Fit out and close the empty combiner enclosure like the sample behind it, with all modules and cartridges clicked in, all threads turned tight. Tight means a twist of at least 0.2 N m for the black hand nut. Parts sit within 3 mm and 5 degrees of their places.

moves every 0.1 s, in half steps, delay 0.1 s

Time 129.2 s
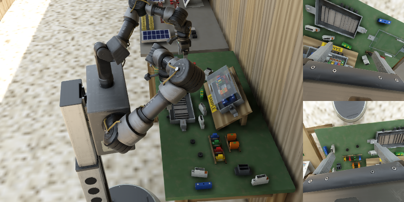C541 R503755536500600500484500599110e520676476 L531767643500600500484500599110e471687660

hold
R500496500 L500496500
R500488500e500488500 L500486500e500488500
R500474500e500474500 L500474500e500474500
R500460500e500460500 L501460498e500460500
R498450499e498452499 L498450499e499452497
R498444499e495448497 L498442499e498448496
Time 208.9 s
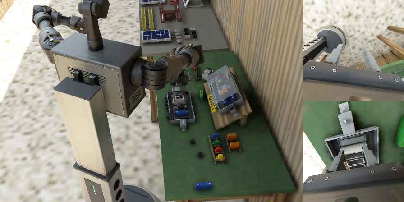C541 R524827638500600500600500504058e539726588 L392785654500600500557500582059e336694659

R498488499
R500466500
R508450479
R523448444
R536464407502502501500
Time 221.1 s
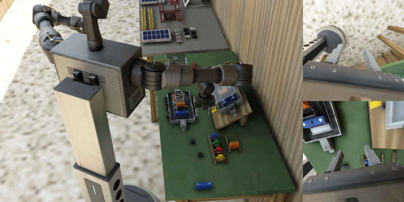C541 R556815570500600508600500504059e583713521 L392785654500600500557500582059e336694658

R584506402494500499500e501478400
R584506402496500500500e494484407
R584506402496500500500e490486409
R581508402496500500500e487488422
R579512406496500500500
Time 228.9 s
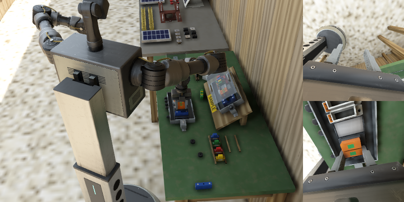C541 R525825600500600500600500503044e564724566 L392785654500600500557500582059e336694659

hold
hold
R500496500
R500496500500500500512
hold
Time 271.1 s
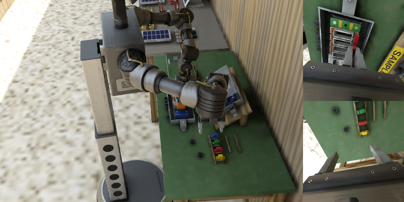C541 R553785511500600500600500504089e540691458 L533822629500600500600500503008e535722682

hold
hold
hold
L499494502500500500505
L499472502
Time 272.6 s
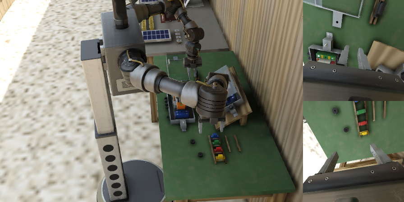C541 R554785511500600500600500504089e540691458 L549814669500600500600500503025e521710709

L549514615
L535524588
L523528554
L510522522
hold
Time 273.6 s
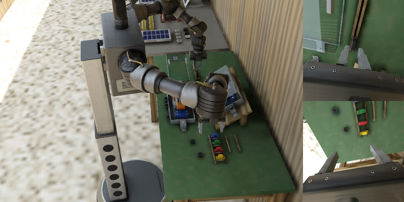C541 R554785511500600500600500504089e540691458 L560820694500600500600500503025e517711714

L496550500
L499542497500500500475
L500524500
L500510500
hold
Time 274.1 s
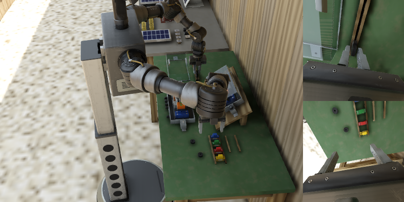C541 R554785511500600500600500504089e540691458 L560829694500600500600500504014e518718711

hold
hold
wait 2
L498476499
L496454491e498464511
L486440458e498456511
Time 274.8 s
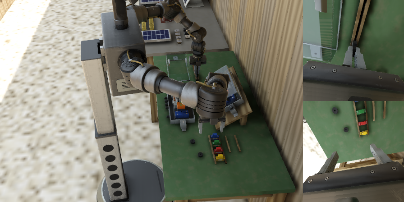C541 R554785511500600500600500504089e540691458 L560828694500600500600500504008e518717712

L471446421e508464498
L464454391
L460464382
L458472378
L458474378
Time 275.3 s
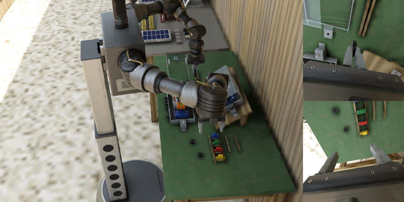C541 R553785511500600500600500504089e540691458 L553816675500600500600500504008e520710710

L460472382e545496438
L459472380e549494429
L460472379e550494418
L458474378e549494413
L460472379
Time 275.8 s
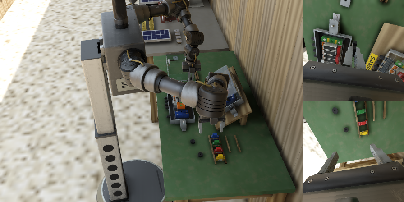C541 R554785511500600500600500504089e541691458 L543809645500600500600500504008e531709695

L459472380
L458474378
L457478379
L458488378e527484364
L459506383e517490365
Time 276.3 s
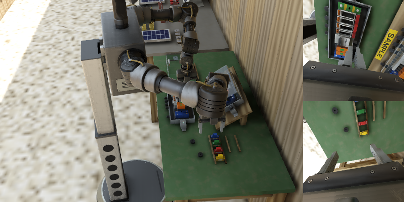C541 R554785511500600500600500504089e540691458 L533803615500600500600500504008e541708669

L467538405e505520388
L475566430
L487572464
L496558488e489560491
L501534503
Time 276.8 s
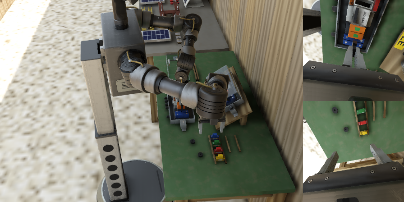C541 R554785511500600500600500504089e540691458 L526813593500600501600500504008e542715644

hold
hold
hold
hold
L500506500
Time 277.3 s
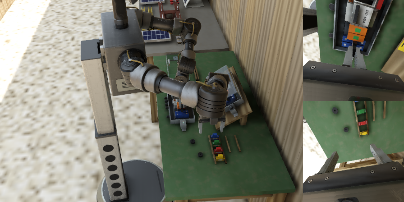C541 R554785511500600500600500504089e540691458 L526817594500600500600500504008e541720645

L498514499499500497500
L498520499
L498520499
L501520498
L500520500
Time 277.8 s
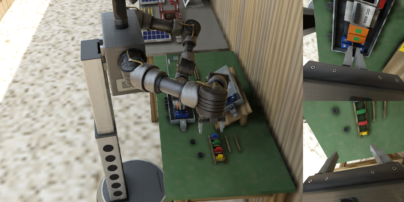C541 R554785511500600500600500504089e540691458 L526820594501600500600499504008e541722645

L500512500
hold
hold
L500504500
L500500500499500502512
hold
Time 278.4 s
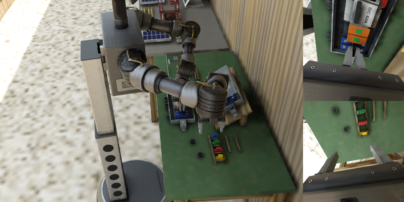C541 R553785511500600500600500504089e540691458 L526822593501600500600499504008e540724644

hold
hold
L499496502
L499476502
L500452507
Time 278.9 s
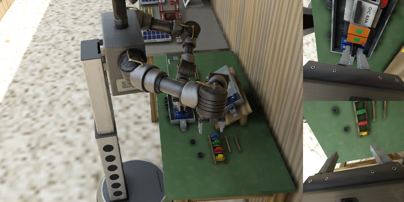C541 R554785511500600500600500504089e540691458 L526822593500600500600500504020e540724645

L500434538
L500432575
L499442608e503444605
L501452625e493448622
L499460631e481452629
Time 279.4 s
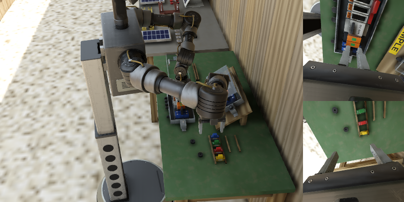C541 R554785511500600500600500504089e540691458 L526808605501600500600499504020e542713658

L498462628e469456634
L500462627e458454634
L498460628
L500460629
L497462630
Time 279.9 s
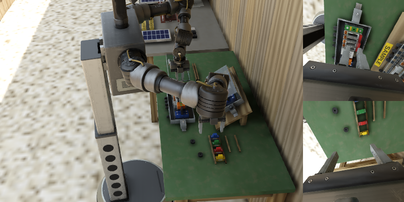C541 R554785511500600500600500504089e540691458 L526798637501600499600499504020e534701691

L500462629
L500462629502500501500
L499462624
L500464615e400466579
L500472592e417478559
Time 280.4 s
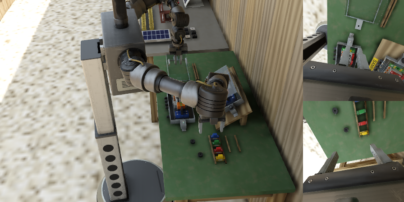C541 R554785511500600500600500504089e540691458 L525789669500600500600500503020e509693721

L501480564e442488537
L501490533e470498519
Le492496505
L500500500
hold
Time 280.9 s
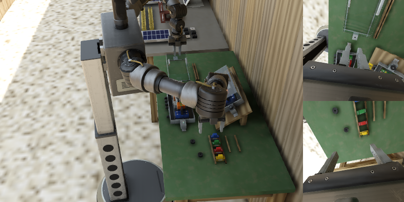C541 R553785511500600500600500504089e540691458 L525784684500600500600500503020e496690730

hold
B500500505
B500500518
B500500537
R501498503 L498500503 B500500554
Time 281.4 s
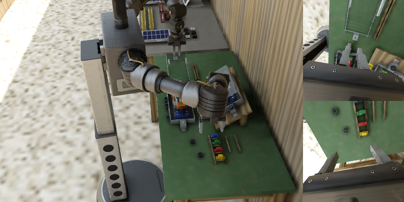C541 R555785513500600500600500505089e542691459 L524784685500600500600500505020e494689731

R500498507 L497502505 B500500562
B500500561
B500500551
B500500535
R500502493 B499500517
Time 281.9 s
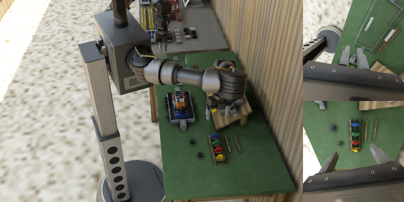C541 R566785537500600500597500525089e565691482 L501785700500600500597500525020e464689738

B494500514
L503498495 B486500527
R498498499 L498498499 B478499547
B472498561
R490492505 L487500506 B469498566
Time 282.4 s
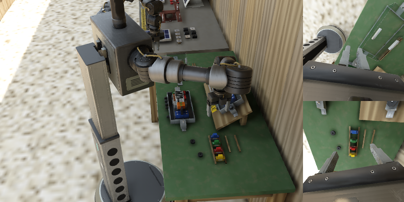C541 R567786546499600500594501534089e569691492 L487784701499600500594501534020e445689737

R493496503 B470498561
B476499548
L509498494 B485499531
hold
R508504498 L512502500
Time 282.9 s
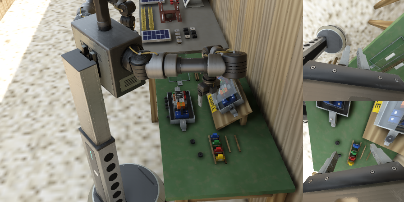C541 R557784565500600500586500551089e573691512 L449784702501600500586499551020e402690729

hold
hold
R496498500 L496498500
hold
hold
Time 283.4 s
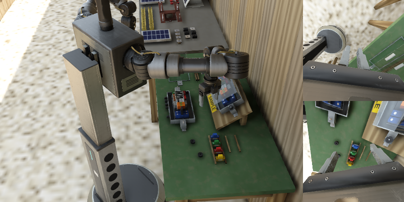C541 R558785565500600500586500551089e572691511 L451785702500600500586500551020e403690729

hold
hold
hold
hold
R502516489500504500460
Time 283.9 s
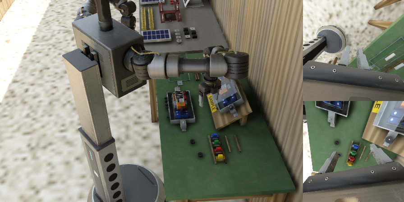C541 R559785565500600500586500551089e572691511 L451784702500600500586500551020e403689729

R510536480500510500460
R518564467500522500460
R523582458500532500460
R526598450500542500466
R526600450501546498500
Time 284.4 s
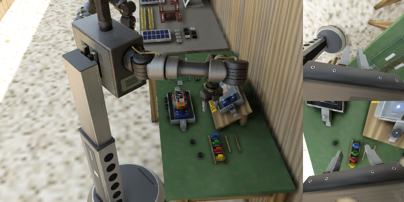C541 R561796559499600500592501540055e572698507 L450784702500600500586500551020e403689729

R524600454501544498500e489550472
R521594459501538498500e490546482
R515572472501526498500e494534491
R508550484501516498500
R503526495
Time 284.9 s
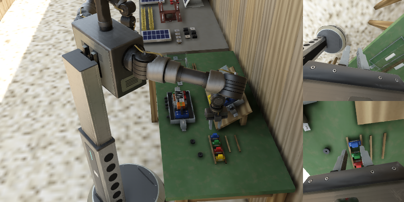C541 R567819548500600500600500507035e569711501 L450784702500600500586500551020e403689729

R500510500500502500500
hold
hold
hold
R501520498
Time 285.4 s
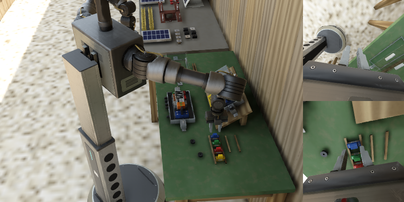C541 R567823548500600500600500504035e569712502 L450784702500600500586500551020e403690729

R501540498
R501550498
R502540501500500500465
R500524500
hold
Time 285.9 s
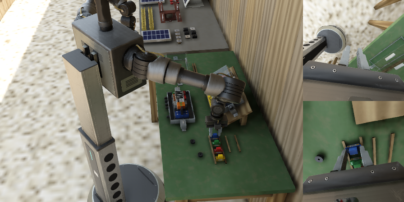C541 R568832548500600500600500504035e569717504 L451784702500600500586500551020e403690729

hold
hold
hold
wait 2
R498474503
R493448512
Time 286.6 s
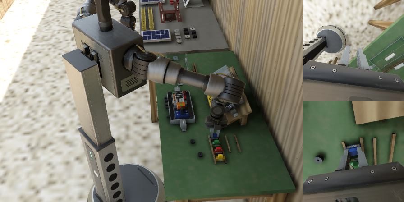C541 R567832548500600500600500504021e569718505 L451784702500600500586500551020e403690729

R475436548
R458444584e522480567
R444454614e527488606
R439464622e522494624
R438468624e514500631
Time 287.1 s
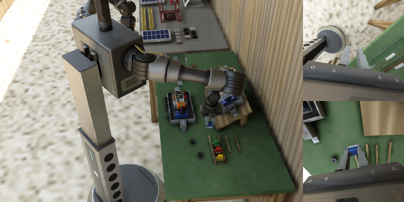C541 R560819562500600500600500504021e573713514 L450784702500600500586500551020e403689729

R437468621e505498632
R438468619e496492636
R435470620e487492635
R436470623e477488636
R438468624
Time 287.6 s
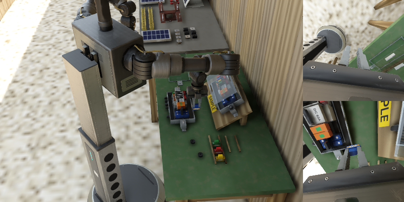C541 R545812592500600500600500504021e573712548 L451784702500600500586500551020e403689729

R439470622
R437476621
R439494618
R446512607
R461534575
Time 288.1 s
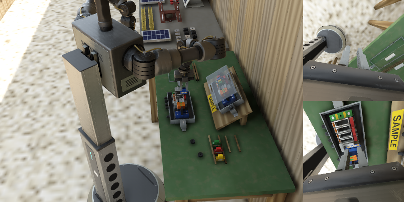C541 R529806622500600499600500504021e562710579 L450784702500600500586500551020e403689729

R481546535503500499500
R498536508
R502516497
hold
hold
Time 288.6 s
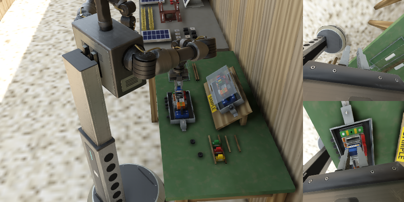C541 R524813632500600500600500504021e555716588 L451784702500600500586500551020e403689729

hold
R501502503
R503506502497502501500
R503514499
R501520498
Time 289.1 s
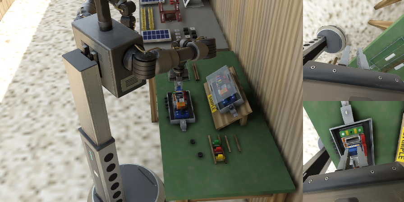C541 R524814632500600500600500504021e555717588 L450784702500600500586500551020e403690729

R499516497
R499508497
R501510498
R500514500
R502512501
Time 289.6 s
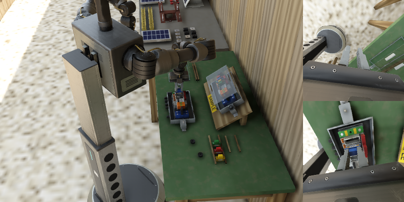C541 R524817632500600499600500503021e554719588 L450784702500600500586500551020e403690729

hold
hold
hold
R498508499
R500516500
R500518500
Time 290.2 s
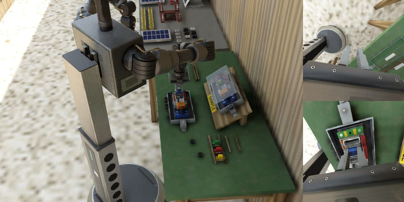C541 R524819632500600499600500503021e554720588 L450784702500600500586500551020e403689729

R500510500
hold
R500500500500500500510
R500500500500500500509
hold
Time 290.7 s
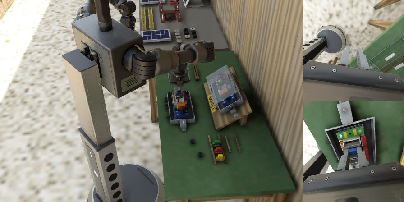C541 R524821632500600499600500503021e553722588 L450784702500600500586500551020e403690729

hold
R501496498500500500506
R501474498
R502454492
R517448461e533454469
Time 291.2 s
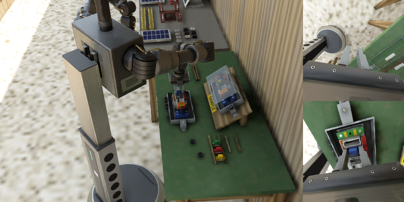C541 R524820632500600499600500503035e554721588 L450784702500600500586500551020e403690729

R534462422
R551482390
R554500378
R556510375
R554510378
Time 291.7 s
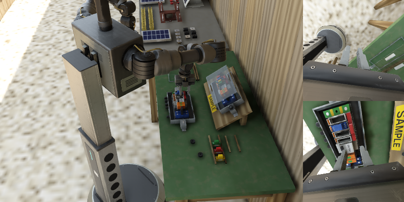C541 R533812613500600500600500503036e565714571 L450784702500600500586500551020e403690729

R553510380
R552510377
R554510378e518490368
R555508376
R555510376
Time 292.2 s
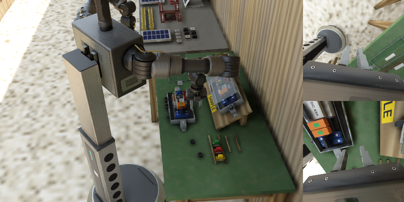C541 R546815583500600499600500503036e574713539 L450784702500600500586500551020e403689729

R554510378
R555510376500498500500
R553510380
R552514382e465488382
R548518391e465486404
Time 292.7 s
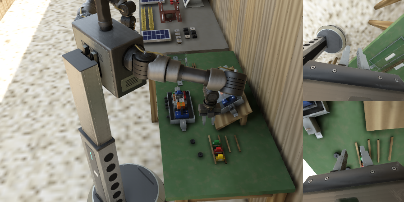C541 R560817553500600500600500504036e570711505 L451784702500600500586500551020e403689729

R539526418
R524530449
R510522480
R503508495
R500500500501500498500
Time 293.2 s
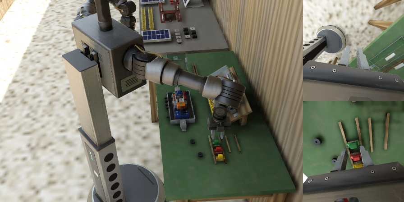C541 R568823535500600500600500504036e565711491 L451784702500600500586500551020e403689729

hold
hold
hold
R499520502
R498540503500498500500e502530513
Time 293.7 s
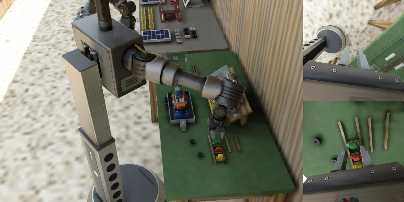C541 R568823535500600500600500504036e565711490 L450784702500600500586500551020e403689729

R498548503e501538514
R501540503500498500464
R500524500
R498510499
hold
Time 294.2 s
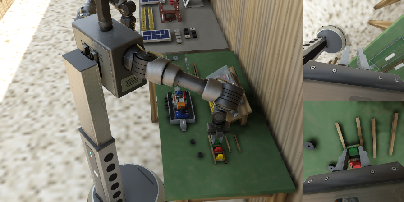C541 R568832535500600500600500506022e565717493 L451784702500600500586500551020e403689729

hold
hold
R499478502
R496456510
R480442540
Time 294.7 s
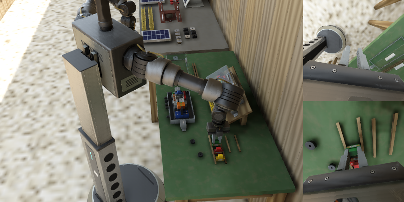C541 R568830536500600500600500506021e565716493 L451784702500600500586500551020e403689729

R463444571
R450452601
R448464611e536500602
R444472614e534504617
R445472612e529500621
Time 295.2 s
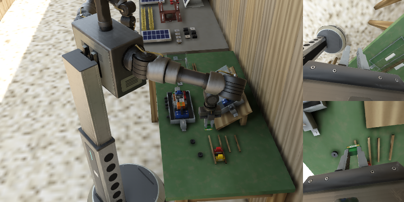C541 R558818556500600500600500506021e570714504 L450784702500600500586500551020e403689729

R443472611500502500500e520500627
R442470613e512496637
R443472611
R445472612
R445472612
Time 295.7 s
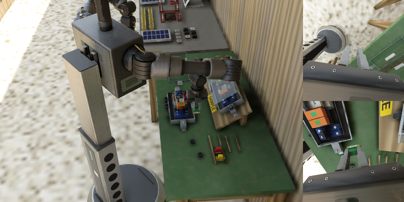C541 R544811583501600500600499505021e574713536 L450784702500600500586500551020e403689729

R443472611
R443476611
R443482611e460488621
R447500606
R452520597502502501500
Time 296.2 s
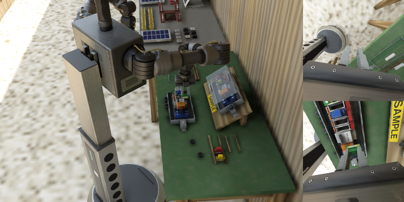C541 R530805611500600500600500505021e567712567 L451784702500600500586500551020e403689729

R468538563
R488544528
R499532502
R502514497
hold
